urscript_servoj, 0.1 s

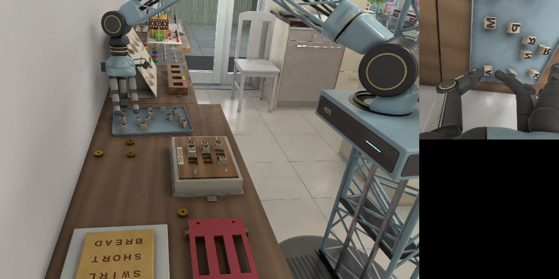R joints 51 61 31 69 -25 61 -116, 745 -449 47, -1 11 -99, -10 99 11, 22, tips 0 -24 176, 30 124 157, 0 22 178, -30 124 157. Torso joints 531. Base. Camera 728 715 545, -23 -84 -48, -97 23 7
servoj([0.8979, 1.0587, 0.5472, 1.2110, -0.4419, 1.0663, -2.0175])
rq_move(217)
set_thumb([0.000, -0.024, 0.176])
set_index([0.030, 0.124, 0.157])
set_middle([0.000, 0.022, 0.178])
set_ring([-0.030, 0.124, 0.157])
set_torso([0.531])
set_base([0.000, 0.000, 0.0000])

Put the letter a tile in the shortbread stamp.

servoj([0.8959, 1.0694, 0.5427, 1.2106, -0.4441, 1.0542, -2.0138])
set_thumb([0.000, -0.023, 0.176])
set_base([0.000, 0.000, 0.0001])
